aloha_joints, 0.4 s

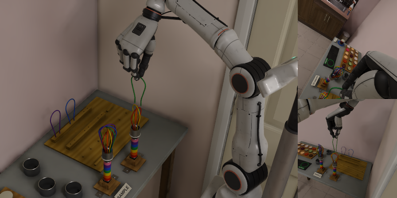R joints 20 4 76 -12 130 -140, 496 -28 428, 1 -4 -100, 17 98 -4, 0, tips 21 56 176, 23 77 178, 9 63 94, -14 59 84, -31 57 76. Torso joints 510. Base. Camera -148 1135 1395, 36 -69 -63, -86 -50 6
[0.342, 0.063, 1.328, -0.201, 2.270, -2.437, 0.00, 0.021, 0.056, 0.176, 0.023, 0.077, 0.178, 0.009, 0.063, 0.094, -0.014, 0.059, 0.084, -0.031, 0.057, 0.076, 0.510, 0.000, 0.000, 0.000]

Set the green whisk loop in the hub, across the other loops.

[0.358, 0.075, 1.324, -0.184, 2.291, -2.466, 0.00, 0.022, 0.060, 0.175, 0.023, 0.074, 0.176, 0.009, 0.062, 0.095, -0.015, 0.059, 0.084, -0.030, 0.057, 0.076, 0.510, 0.000, 0.000, 0.000]
